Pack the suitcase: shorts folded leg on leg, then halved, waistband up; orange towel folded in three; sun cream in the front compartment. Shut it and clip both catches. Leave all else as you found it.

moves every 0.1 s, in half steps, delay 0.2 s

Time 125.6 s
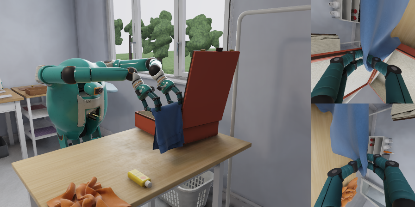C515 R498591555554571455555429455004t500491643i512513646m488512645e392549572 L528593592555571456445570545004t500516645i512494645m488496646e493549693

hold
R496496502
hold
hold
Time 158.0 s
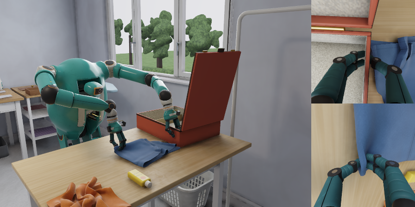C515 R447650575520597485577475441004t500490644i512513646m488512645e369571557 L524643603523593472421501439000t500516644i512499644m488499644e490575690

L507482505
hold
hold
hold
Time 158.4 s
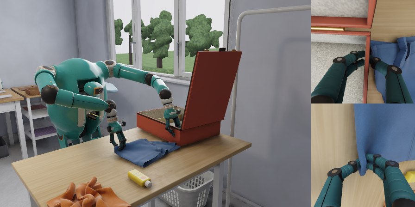C515 R447650575520597485577475441004t500490644i512513646m488512645e369571557 L524641603523593472421501439000t500516644i512499644m488499644e490574691

hold
R496500500
R493500499
R489500497
R489500497
R489500497
R489500497
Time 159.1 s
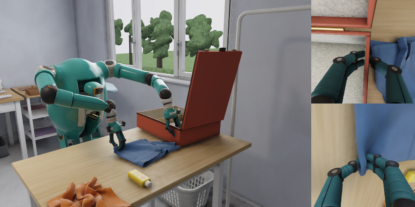C515 R446650575520597485577475442005t500490644i512513646m488512645e368571557 L524641603523593472421501439000t500516644i512499644m488499644e490574691

R491500496
R491502496
R488502495
R488500495
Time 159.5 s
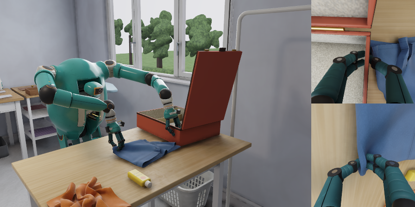C515 R445650574520597485577475442005t500490644i512513646m488512645e367571556 L524641603523593472421501439000t500516644i512499644m488499644e490574691

R489500497
R489500497 Li500516490
R488500495
R488500495
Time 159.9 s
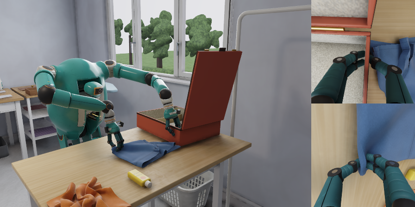C515 R443650573520597485577475442005t500490644i512513646m488512645e366571556 L524641603523593472421501439000t500516644i512499644m488499644e490574691

R488500495
R486500496
R486500496
R487500493
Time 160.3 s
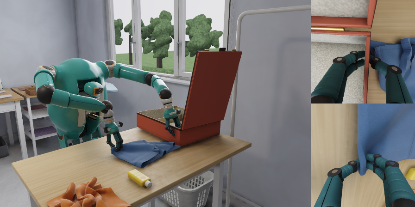C515 R442650573520597485577475442005t500490644i512513646m488512645e365570555 L524641603523593472421501439000t500516644i512499644m488499644e490574691

R487500493
R486500494
hold
hold
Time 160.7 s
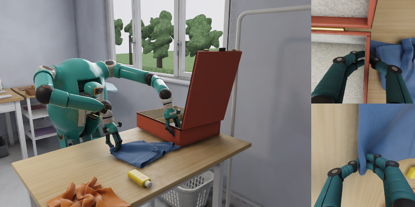C515 R441650572520597485577475442005t500490644i512513646m488512645e363570555 L524641603523593472421501439000t500516644i512499644m488499644e490574691

Ri500478490 L507486505
hold
hold
hold
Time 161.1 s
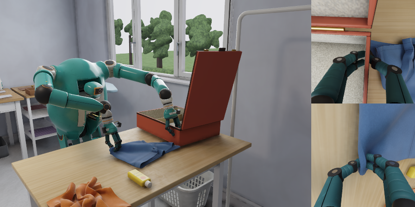C515 R441650572521597485577475442005t500490644i512513646m488512645e363570555 L524641603523593472421501439000t500516644i512499644m488499644e491574691

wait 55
R496502500 L508490502
R501504502 L508492502
R504504503 L508494502
R506502503 L508494502
R506502503 L508494502
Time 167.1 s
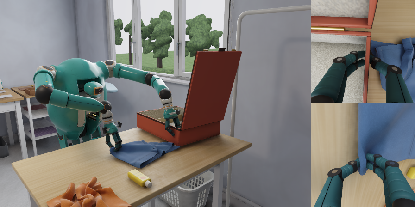C515 R442651572520597485577475442005t500490644i512513646m488512645e365571555 L524642603523593472421501439000t500516644i512499644m488499644e490575691

R507502505 L509494504
R509502504 L509494504
R509502504 L509494504
R510502506 L509494504
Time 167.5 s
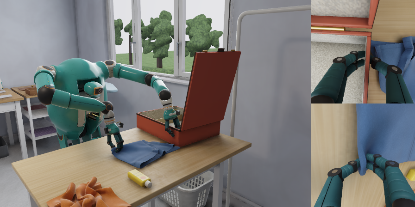C515 R444651573520597485577475441005t500490644i512513646m488512645e367571556 L524643603523593472421501439000t500517644i512499644m488499644e490575690

R510502506 L508494502
R510502506 L508496502
R513504507
R513504507 L508494502
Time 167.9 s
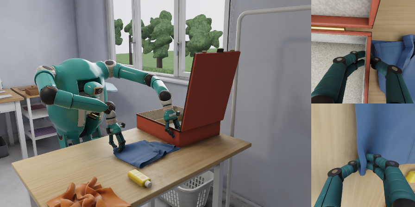C515 R446652574519597485577475441004t500490644i512512646m488512645e369572558 L524644603523593472421501439000t500516644i512499644m488499644e490576690

R510502506 L508494502
R507500505
hold
L506492503
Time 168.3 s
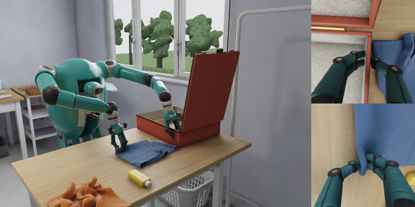C515 R448653575519597485577475441004t500490644i512512646m488512645e372573559 L524645603523593472421501439000t500516644i512499644m488499644e490576690

R500500500
L500500500500500500500
hold
hold
hold
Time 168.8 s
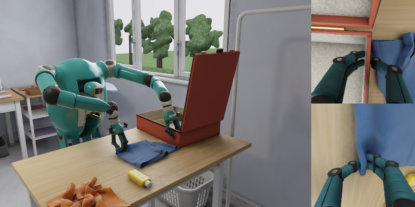C515 R449653575519597485577475441004t500490644i512512646m488512645e372573559 L524645603523593472421501439000t500516644i512499644m488499644e490576690

Rm500482492 Lt500480490i500513492m500512493
Rt500517490i500485493m500487494 Lt500491496i500506497m500505497
Rt500500498i500499498m500500499 Lt500501500i500499500m500499500
Rt500486501i500511500m500512501 Lt500502500i500498500m500498500
Rt500483502i500514501m500515502 Lt500502500i500497500m500497500
Rt500483502i500514501m500515502 Lt500503500i500496500m500496500
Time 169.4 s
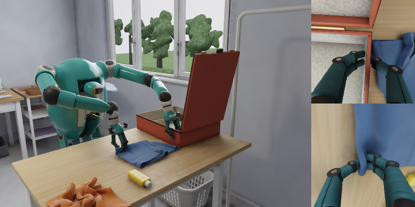C515 R449653575519597485577475441011t500486644i512515645m488514645e372573559 L524645603523593472421501439004t500518644i512497644m488497644e490576690

Rt500492501i500507501m500507501 Lt500507500i500487501m500487501
Rt500498500i500502500m500502500 Lt500507501i500486502m500486502
Rt500502500 Lt500503501i500488502m500488502
R500500500i500499500m500498500 Lt500498501
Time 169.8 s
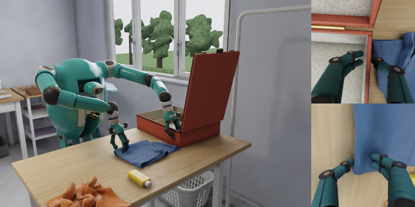C515 R449653575519597485577475441038t500471646i512527646m488527647e372573559 L524645603523593472421501439020t500524645i512487645m488487645e490577690

Rt500506498i500496499m500495499 Lt500495500
Rt500508498i500494499m500493499 Lt500496500i500498501m500498501
Rt500505499i500496499m500495499 Lt500498500
Ri500498500m500498500
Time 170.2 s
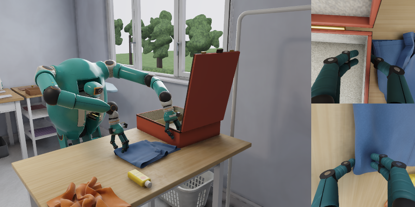C515 R449653575519597485577475441029t500477644i512523646m488523646e372573559 L524645603523593472421501439023t500522645i512481646m488481646e490576690

hold
Rt500499501
hold
Ri500500501
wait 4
R502500499
R504500498
R502500499
